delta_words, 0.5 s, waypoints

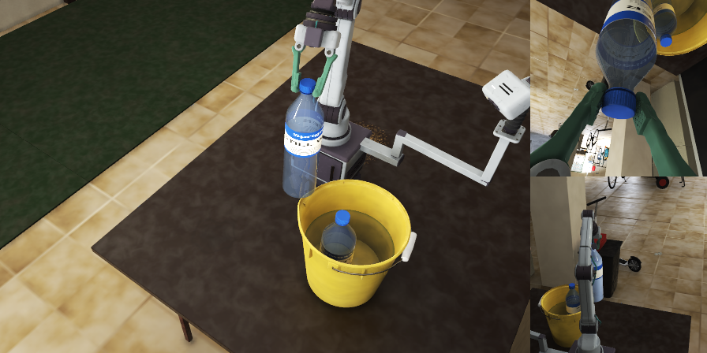R 85 599 821, -18 87 -46, 93 0 -37, 30. Camera 1964, 0 73 69, 100 1 0

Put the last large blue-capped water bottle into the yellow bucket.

R right 170 down 5 near 49 tipaway 1 ccw 31 close 15
